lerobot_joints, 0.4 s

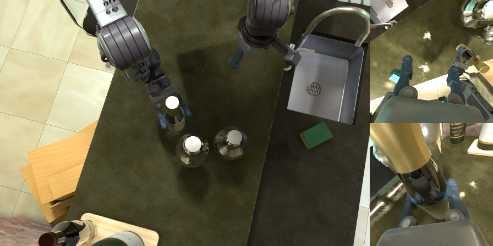R joints 107 -12 4 127 -35 90 -35, 381 -99 120, 91 22 -35, 23 -97 0, 58. L joints 166 4 33 113 18 -55 -144, 329 94 333, 0 -1 -100, 32 -95 1, 72. Torso joints 786. Base. Camera 615 -120 1053, -22 4 -97, 25 97 -1
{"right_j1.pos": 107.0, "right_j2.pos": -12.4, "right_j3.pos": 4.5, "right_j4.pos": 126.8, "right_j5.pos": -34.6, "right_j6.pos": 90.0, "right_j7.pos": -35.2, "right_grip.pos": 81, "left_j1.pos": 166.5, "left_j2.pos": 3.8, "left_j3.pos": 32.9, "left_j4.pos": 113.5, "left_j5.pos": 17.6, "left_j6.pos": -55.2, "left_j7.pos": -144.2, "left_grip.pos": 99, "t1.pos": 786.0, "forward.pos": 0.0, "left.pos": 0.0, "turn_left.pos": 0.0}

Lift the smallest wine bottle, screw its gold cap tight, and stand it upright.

{"right_j1.pos": 104.7, "right_j2.pos": -5.9, "right_j3.pos": -1.7, "right_j4.pos": 121.8, "right_j5.pos": -34.6, "right_j6.pos": 86.6, "right_j7.pos": -31.8, "right_grip.pos": 68, "left_j1.pos": 166.4, "left_j2.pos": 3.7, "left_j3.pos": 32.9, "left_j4.pos": 113.4, "left_j5.pos": 17.6, "left_j6.pos": -55.2, "left_j7.pos": -144.2, "left_grip.pos": 99, "t1.pos": 786.1, "forward.pos": 0.0, "left.pos": 0.1, "turn_left.pos": 0.0}
